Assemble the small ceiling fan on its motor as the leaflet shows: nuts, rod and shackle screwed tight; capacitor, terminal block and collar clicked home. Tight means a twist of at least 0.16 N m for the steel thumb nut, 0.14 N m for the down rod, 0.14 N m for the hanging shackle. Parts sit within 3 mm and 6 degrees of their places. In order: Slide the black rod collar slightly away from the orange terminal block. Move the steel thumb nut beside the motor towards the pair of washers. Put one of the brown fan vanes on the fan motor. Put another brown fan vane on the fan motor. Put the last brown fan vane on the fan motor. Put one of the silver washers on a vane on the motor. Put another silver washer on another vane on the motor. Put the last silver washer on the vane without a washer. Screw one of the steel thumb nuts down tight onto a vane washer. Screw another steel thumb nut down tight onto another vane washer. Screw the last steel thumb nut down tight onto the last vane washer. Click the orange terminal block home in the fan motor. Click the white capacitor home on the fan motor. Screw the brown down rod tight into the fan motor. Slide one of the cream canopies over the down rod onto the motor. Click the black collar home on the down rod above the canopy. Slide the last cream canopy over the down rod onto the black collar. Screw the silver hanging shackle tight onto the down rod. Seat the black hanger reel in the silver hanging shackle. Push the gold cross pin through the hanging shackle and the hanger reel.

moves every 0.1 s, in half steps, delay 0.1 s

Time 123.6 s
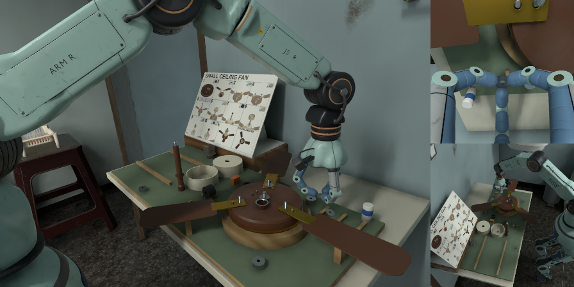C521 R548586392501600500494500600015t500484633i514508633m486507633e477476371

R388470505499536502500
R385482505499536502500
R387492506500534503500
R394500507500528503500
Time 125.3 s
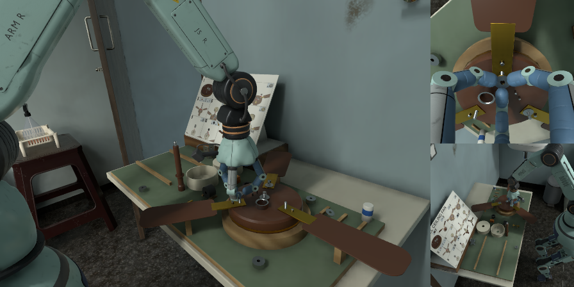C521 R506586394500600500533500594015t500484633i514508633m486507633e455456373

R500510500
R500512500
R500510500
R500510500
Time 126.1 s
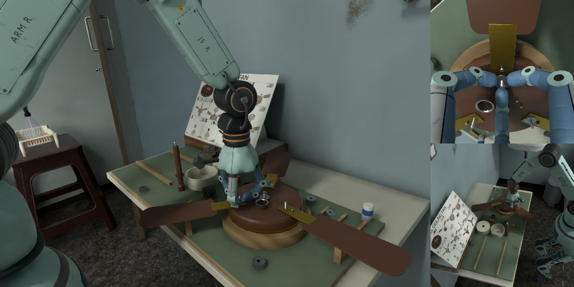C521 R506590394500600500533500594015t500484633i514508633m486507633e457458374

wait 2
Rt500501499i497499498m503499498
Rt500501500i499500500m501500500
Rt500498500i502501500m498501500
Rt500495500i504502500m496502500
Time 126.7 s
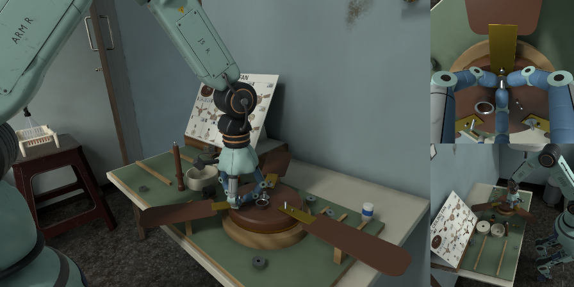C521 R506590394500600500533500594016t500484633i514508633m486507633e458458374

Rt500494500i505503500m495503500
Rt500496500i503502500
hold
hold
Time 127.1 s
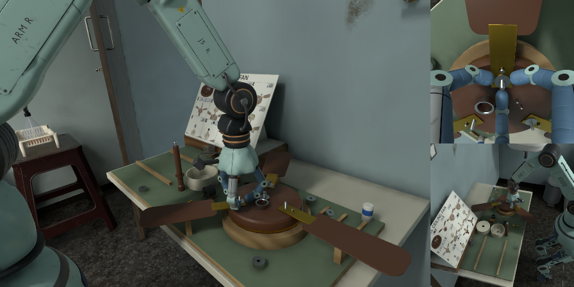C521 R506590394500600500533500594026t500478633i519510633m481510633e458458374

hold
hold
R500470500
R500440500
R500432500
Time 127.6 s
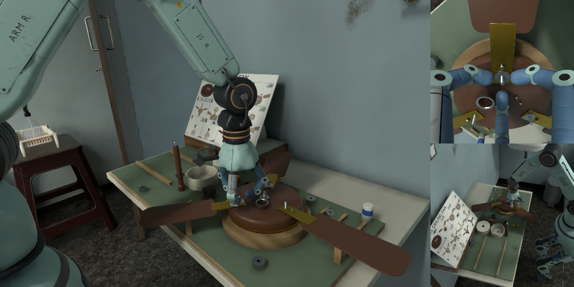C521 R506582394500600500533500594026t500478633i518510633m481510633e454455372

R500440500
R500464500
R500490500
hold
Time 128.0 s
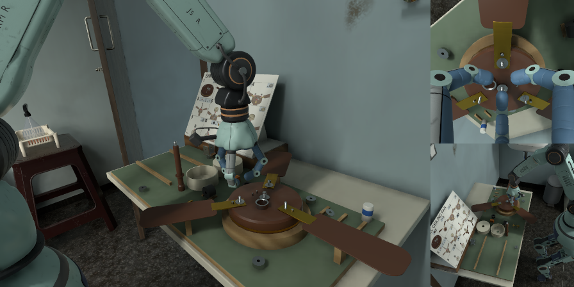C521 R506576394500600500534500594026t500478633i518510633m481510633e449451370

hold
hold
B500496500
B500489500
B499482500
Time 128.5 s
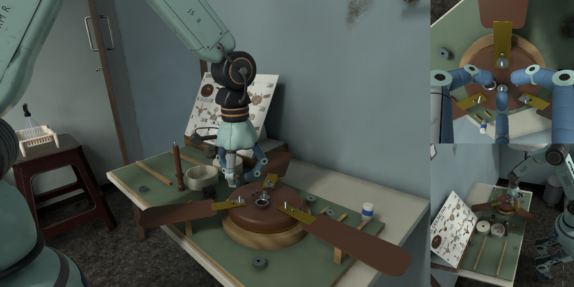C521 R506576394500600500533500594026t500478633i518510633m481510633e451451369

B499475500
B499471500
B499468500
B499468500
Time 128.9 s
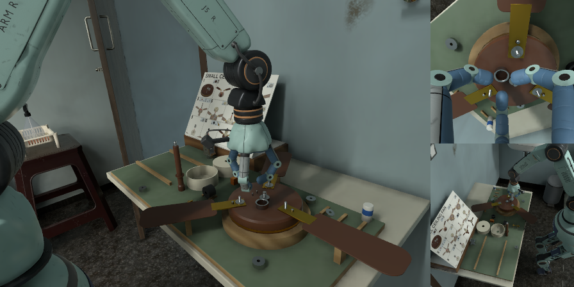C521 R515576386500600500533500594026t500478633i518510633m481510633e460451361

B500468500
B500472500
B499478500
B499484500
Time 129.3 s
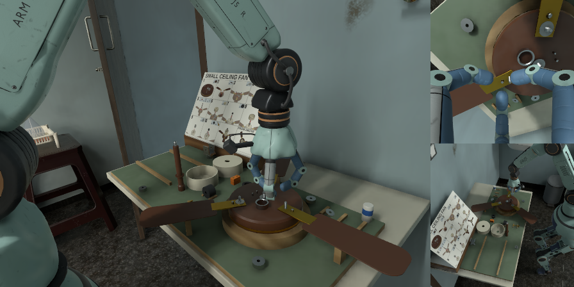C521 R526576378500600500533500594026t500478633i518510633m481510633e470451354

B500491500
hold
hold
hold
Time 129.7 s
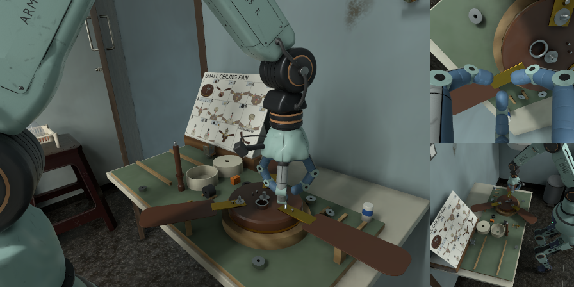C521 R528576376500600500533500594026t500478633i518510633m481510633e472451352

hold
hold
hold
hold
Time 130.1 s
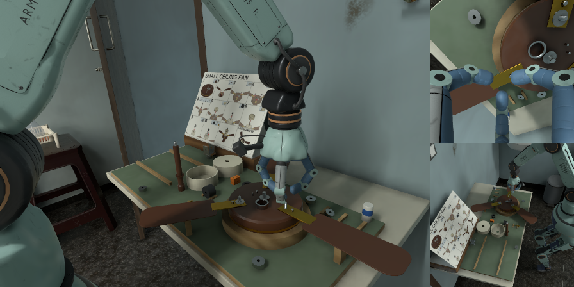C521 R528576376500600500533500594026t500478633i518510633m481510633e472451352

R529504508508500506500t500501500m501500500
R563506520516500513500
R591510530517500517500
R609514537519500518500
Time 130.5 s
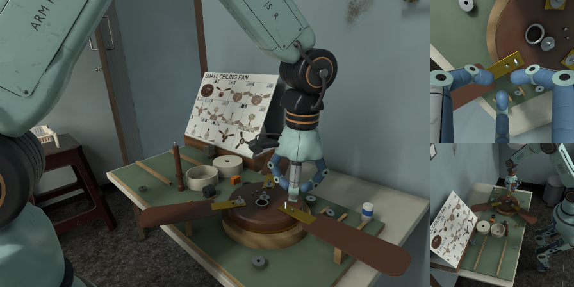C521 R542577381490599510534494594025t500479633i519510633m482510633e482459353

R615520542520500516500
R614530543520500513500
R589552543520502513500
R557572541520502513500
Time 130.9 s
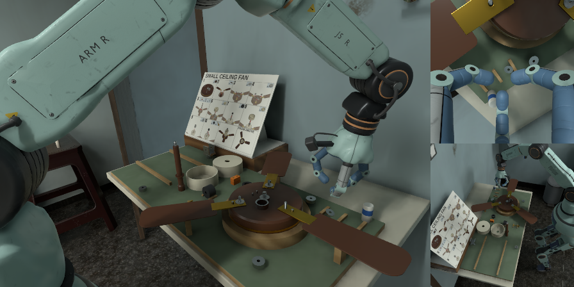C521 R562584390480596522535486593025t500479633i519510633m482510633e502481354

R522574533
R500562523
R493536512503500500500
hold
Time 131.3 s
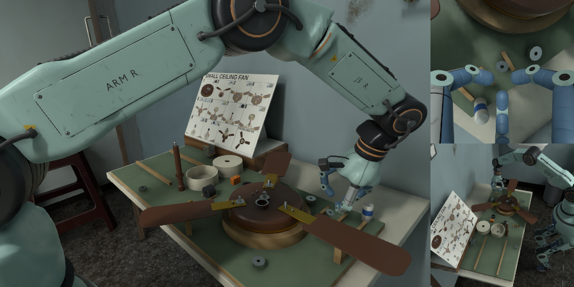C521 R564596395476593527536482592025t500479633i519510633m482510633e508493356

hold
hold
R495510503
R492522507
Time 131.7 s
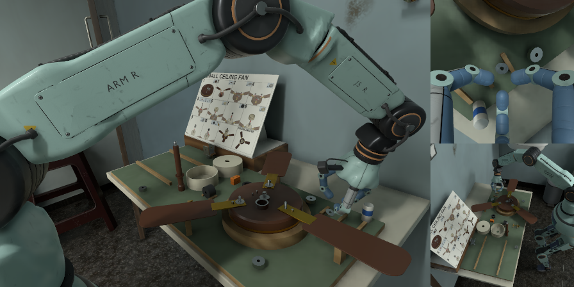C521 R563598396476593527536482592025t500479633i519510633m482510633e508493356

R492528507
R493524505
R495520506
R496516505
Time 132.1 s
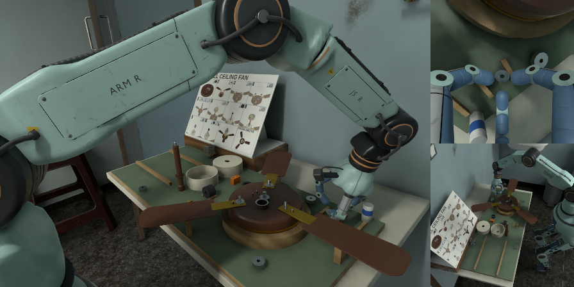C521 R562602397476593527536482592025t500479633i519510633m482510633e509496358

R497512503
R497508503
R499506502
R499504502
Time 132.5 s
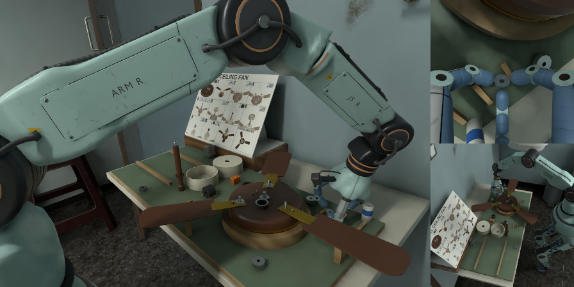C521 R562604397476593527536482592025t500479633i519510633m482510633e509497358

hold
R500502500
R500502500
hold
Rt500505500i495498500m504497500
hold
Ri495497500m504497500
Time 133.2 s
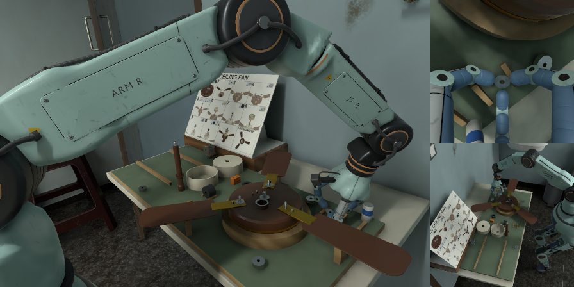C521 R562605397476593527536482592019t500483633i516509633m485509633e509497358

Rt500504500i495497500m504497500
Rt500504500i495497500m504498500
R500502500t500501499i497498498m502499499
Rt500502497i495497495m505497496
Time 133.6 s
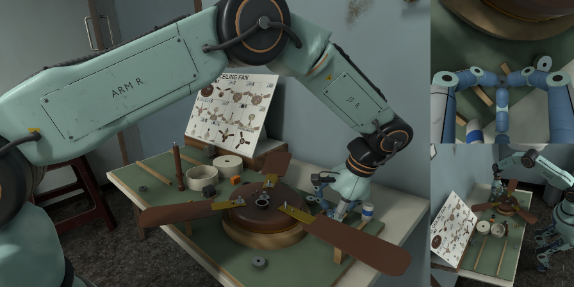C521 R562604397476593527536482592015t500485634i514508634m486508634e509497358

hold
hold
Ri495498497
hold
hold
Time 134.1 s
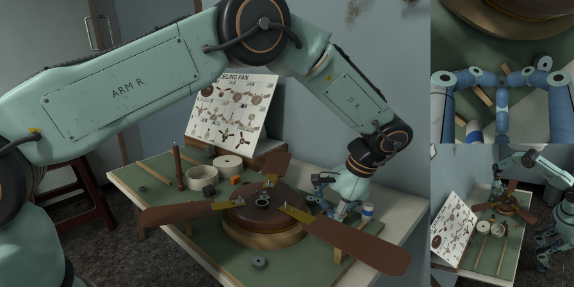C521 R562605398476593527536482592015t500484633i514507633m487508633e509497358

R501494498
R504482495
R509460489
R513440484498500499500t500502499i497499499m503498498
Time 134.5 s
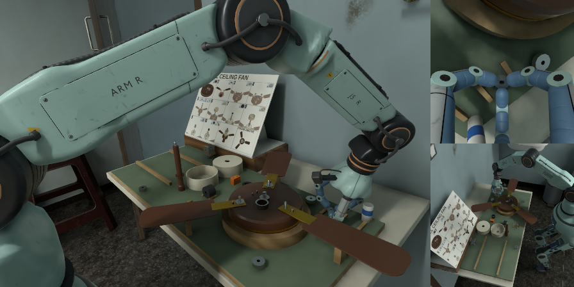C521 R563600396476593527536482592015t500484633i514507633m486508633e508494357

R511422486492500494500
R502416488484500487500
R470430486481500485500i496499498
R437450483480500484500
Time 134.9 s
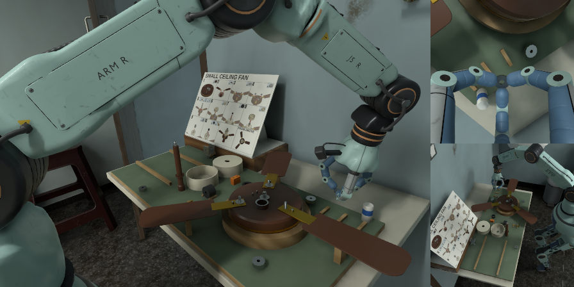C521 R560583392486597517535489593015t500484633i514508633m486508633e501480357

R420474482481500485500t500503498
R413490481481498485500i496498497m504497497
R408500480478498485500
R410506481480500487500
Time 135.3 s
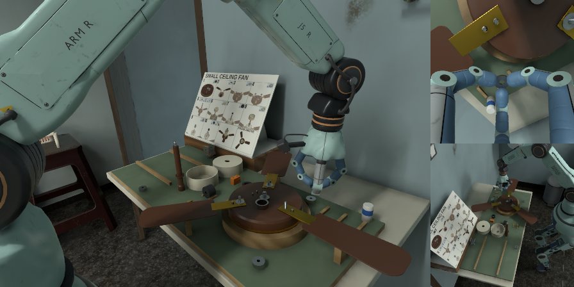C521 R544581388496600505533496594015t500484633i513508633m486507633e485463358

R424512483488500493500
R440514485
R468510492i497498498m504498497
Rt500502499m503498498
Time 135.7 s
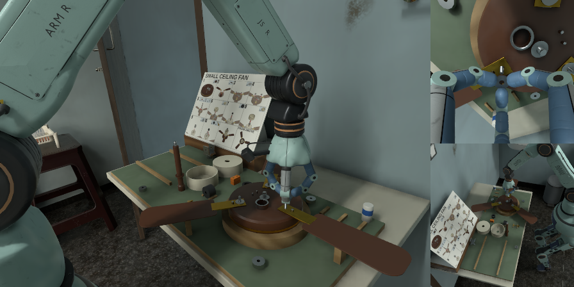C521 R531583385500600500533500594015t500484633i513508633m486507633e478458358

hold
hold
Rt500502498
R500504500
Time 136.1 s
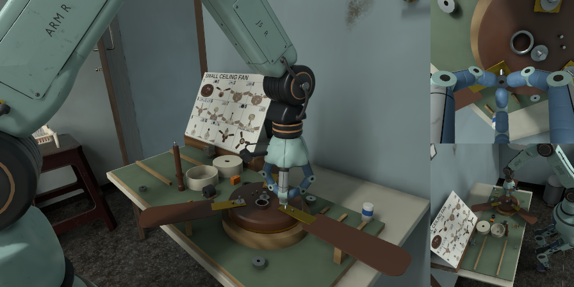C521 R531584385500600500533500594015t500483633i513508633m486507632e478458358

R500508500
R500510500
R500510500
R500510500
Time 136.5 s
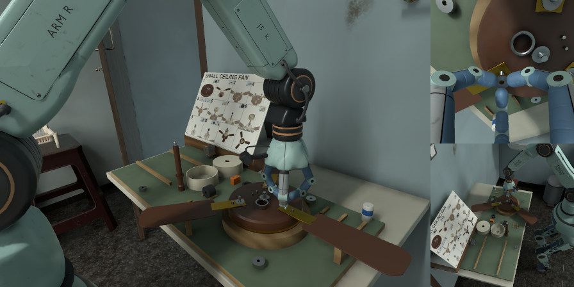C521 R531586385499600500533500594016t500483632i513508633m486507632e479459359

R500510500
R500510500
R500510500
R500510500
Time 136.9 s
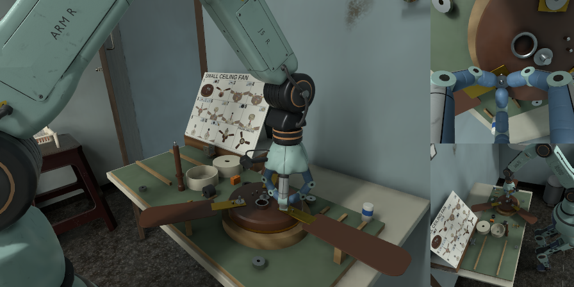C521 R531588385499600500533500594016t500483632i513508633m486507632e480460359

R500510500
R500510500
R500510500
R500506500
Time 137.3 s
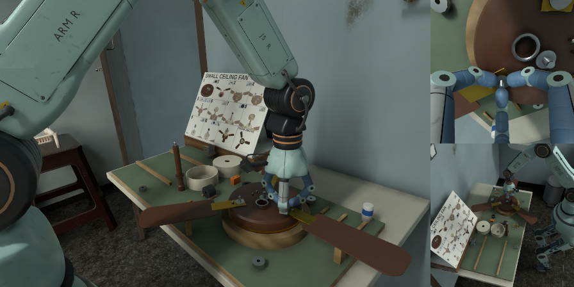C521 R531590385499600500533500594016t500483632i513508633m486507632e481461360

hold
Rt500502499i498498498
hold
Ri498498499m502499498
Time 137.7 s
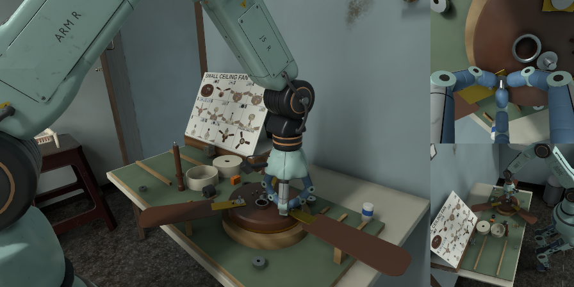C521 R531590385499600500533500594016t500483632i514508633m486507632e481461360

Rt500501500i499499500m501500500
Rt500499500i501501500m499501500
Rt500497500i503502500m497502500
Rt500495500i504503500m495502500
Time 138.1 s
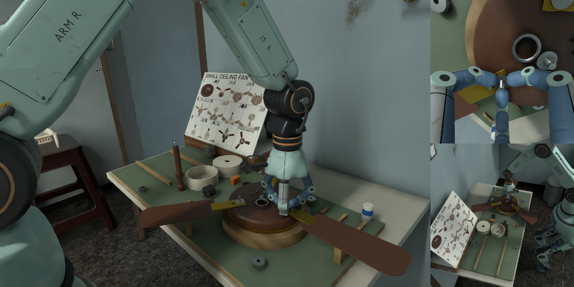C521 R531590385499600500533500594017t500482632i514508633m486508632e481461360

Ri504503500m496502500
Rt500498500m497502500
hold
hold
hold
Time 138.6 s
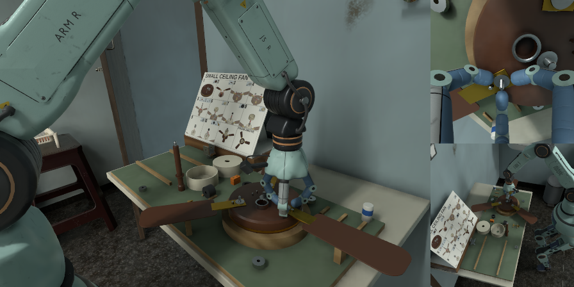C521 R531590385499600500533500594026t500479632i518511633m482510632e481461360

R500478500
R500458500
R500452500
R500458500
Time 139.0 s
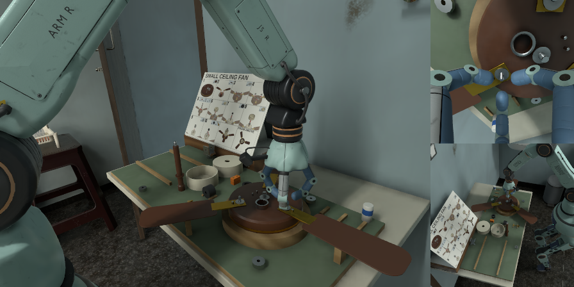C521 R531582385500600500533500594027t500479632i518511633m481511632e478458358

R500474500500500500500
hold
hold
hold
Rm500500501
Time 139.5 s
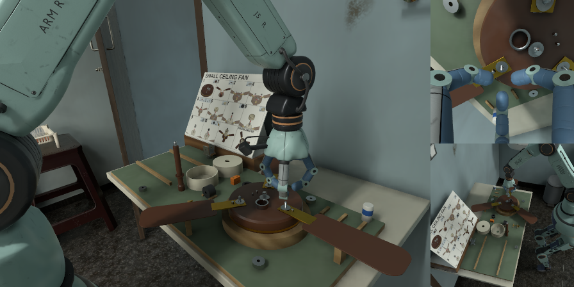C521 R531580385500600500533500594027t500479632i518511633m481511632e476456357

Rt500493506i506503506m494504506
Rt500479513i522513514m478513515
Rt500454515i538521515m463522515
Rt500450509i545525508m456525508
Rt500465502i531518501m469518501
